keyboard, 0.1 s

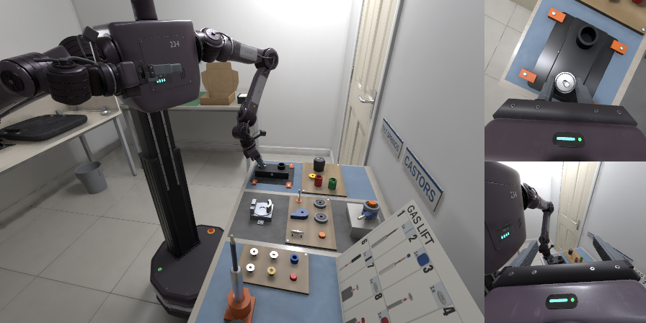R -205 89 632, 67 7 74, 73 -23 -64, 110. L 61 608 1034, 45 89 6, 13 0 -99, 40. Base. Camera 658, -3 49 87, 100 6 0

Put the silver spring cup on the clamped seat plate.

L> z15
